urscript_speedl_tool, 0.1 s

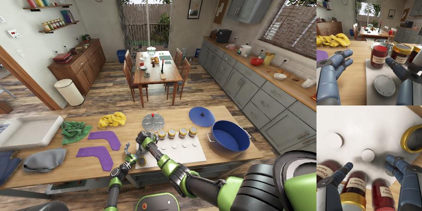R -56 902 393, -1 100 -1, -79 -1 -61, 76, tips 0 -47 146, 12 46 147, -12 46 147. L -203 857 379, 0 13 99, 100 0 0, 76, tips 0 47 145, 12 -46 147, -12 -46 146. Base. Camera 1834, 0 71 70, 100 0 0

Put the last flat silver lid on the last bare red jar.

speedl(in_tool([0.000, 0.004, -0.001, 0.00, 0.00, 0.00]), a=5) # right
rq_move(99) # right
set_thumb([0.000, 0.000, 0.000]) # right
set_index([0.000, 0.000, 0.000]) # right
set_middle([0.000, 0.000, 0.000]) # right
speedl(in_tool([0.000, 0.000, 0.000, 0.00, 0.00, 0.00]), a=5) # left
rq_move(102) # left
set_thumb([0.000, 0.000, 0.000]) # left
set_index([0.000, 0.000, 0.000]) # left
set_middle([0.000, 0.000, 0.000]) # left
set_base([-0.008, 0.168, 0.00])
